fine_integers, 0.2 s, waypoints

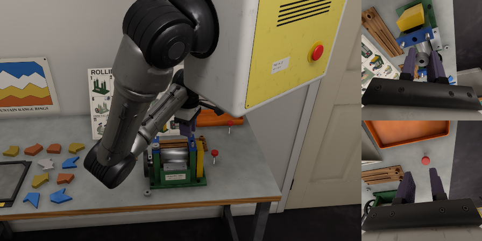R 369 -299 189, 0 0 -100, -52 -86 0, 30. L 230 23 220, 0 0 -100, -47 88 0, 23. Base. Camera -422 521 830, 66 -48 -57, -59 -81 -1
36917,-29950,18859,30237,-8443,-18,2956,22976,2309,21967,-7637,30447,-28,2334,0,0,0

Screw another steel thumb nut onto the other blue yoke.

36915,-29956,18871,30237,-8444,-10,2956,21062,1981,21153,-11178,29329,-15,0,-2,-18,0
